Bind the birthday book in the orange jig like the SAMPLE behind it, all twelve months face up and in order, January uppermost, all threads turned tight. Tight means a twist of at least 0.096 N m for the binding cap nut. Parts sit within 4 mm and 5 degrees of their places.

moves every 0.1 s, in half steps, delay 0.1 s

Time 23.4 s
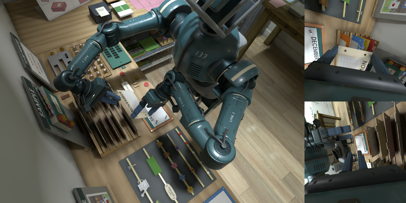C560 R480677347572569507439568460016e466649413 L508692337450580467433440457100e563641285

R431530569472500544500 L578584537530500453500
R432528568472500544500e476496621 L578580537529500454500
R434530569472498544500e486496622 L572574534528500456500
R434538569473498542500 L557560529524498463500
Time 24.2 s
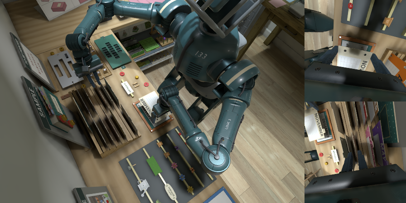C560 R454693374523594475417506445016e458651460 L534720350500600500416500445100e568657283

R500510500
hold
hold
hold
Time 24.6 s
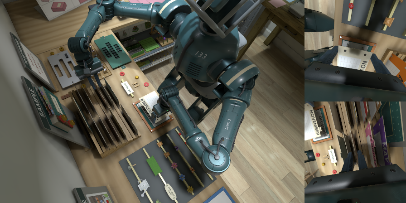C560 R454696374523594475417506445016e459653460 L534720350500600500416500445100e568657283

R504514502498500499500 L498510499
R505530503497500501500 L498520499
R507538504498500504500 L500528500
R507536504496500507500 L500536500
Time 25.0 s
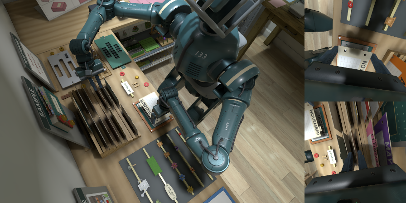C560 R455701375523594474417505445016e459654461 L533723350500600500416500445100e568659283

R505530503 L500540500
R503520504498500504484 L500538500500500500510
R502510501 L500524500
hold
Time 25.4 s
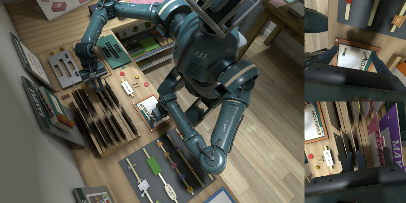C560 R456706375519594472417501444009e459657464 L534731350501600500417500445109e568663284

hold
R500498500 L500496500
R500488500 L500482500
R500472500 L500460500499500502500
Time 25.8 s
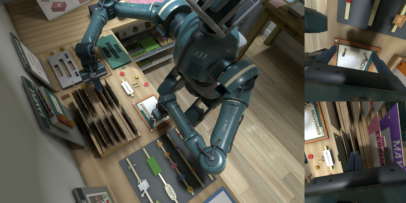C560 R456706375519594472417501444001e459657464 L534730350500600500416500445110e568664284

R500436500 L495430497497500505500
R500402500501500498500 L488408493493500510500e491442495
R506382494503500495500 L473400488486500522500e486430501
R516384483507500488500 L458400482478500533500
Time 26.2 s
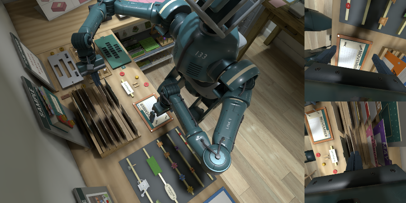C560 R456690375520594473417502445001e459652463 L532714349494600496417493445110e567656283

R541424458517500473500 L448400479475500539500
R567474434527500458500e495482386 L443402479474500540500
R578504422533500452500e505498378 L440402477473500542500
R581508421532502449500 L440404477474500540500
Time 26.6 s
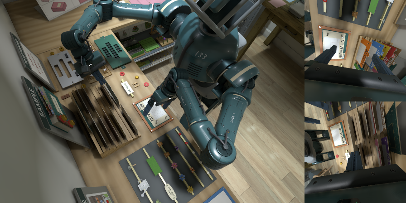C560 R466677365542590487420529447001e458645447 L520692344466591477424459450110e564641285

R580508423532502449500 L441428470477500538500
R574508426530500453500 L442462464481502531500
R561506437524500460500 L451492465489500517500
R541504458517502473500 L468514476497500505500
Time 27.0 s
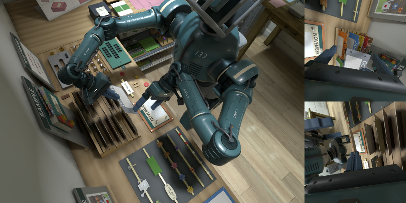C560 R483678348571570506438567459001e464648419 L507679337445575464437434459110e563632287

R520502479508502486500 L484514491
R508500493502500496500 L495506497
hold
hold
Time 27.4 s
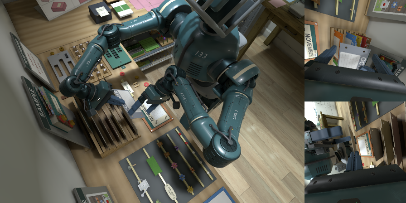C560 R487678345577563510444575463001e468651410 L504681335444574464438433459110e564634286

hold
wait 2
L494510494498500499500
L488520489
L487520491
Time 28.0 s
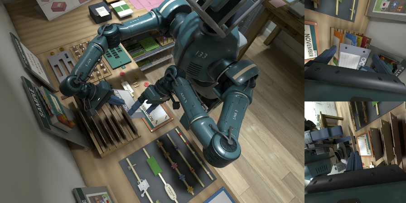C560 R487678345577563509444574463001e468651410 L504682334444574463438433459110e564635286

L492512493500500500486
L496504498
L498502499
hold
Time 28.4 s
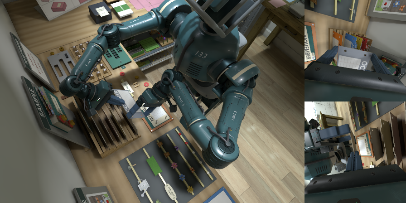C560 R487678345577563509444574463001e468651410 L502685333444574463438433460100e564637285

R500500500500500500515
hold
hold
hold
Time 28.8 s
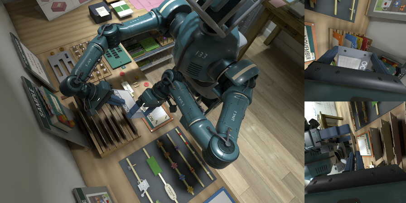C560 R487678345577563509444574463010e468651410 L502685333444574463438433460100e564637285

R496498498 L504502502
R478490495496500503500 L515514510501500498500
R458486489490502510500 L529532518504500493500
R443500479476504523500 L549558527513500480500
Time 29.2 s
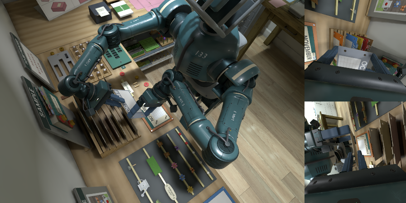C560 R485678344577564509443573463016e469650409 L503686334445575463437434459100e564637285

R436518470463506535500 L568576534524500463500
R432526466456506540500 L576584536529500454500e512538491
R431526463455506542500 L577584539530500453500e512540491
R431524463456508540500 L575580538530498453500e514548491
